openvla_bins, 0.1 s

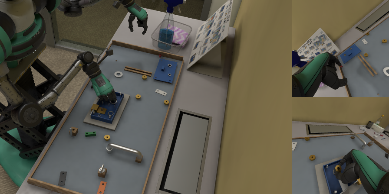R -148 1 1403, 23 54 81, 48 66 -57, 9, tips 15 28 124, 15 60 125, 7 45 62, -10 43 56, -22 42 51. L -40 -330 1540, -9 69 72, -96 -26 13, 28, tips 15 -17 124, 15 -76 125, 6 -43 74, -9 -40 66, -21 -39 59. Base. Camera 1838, 8 -69 -72

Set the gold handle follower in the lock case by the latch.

128 128 128 128 128 128 0 128 128 128 128 128 128 128 128 128 128 128 128 128 128 128 128 128 128 128 128 128 74 128 128 128 128 128 128 128 128 128 128 128 128 128 128 128 128 128 128
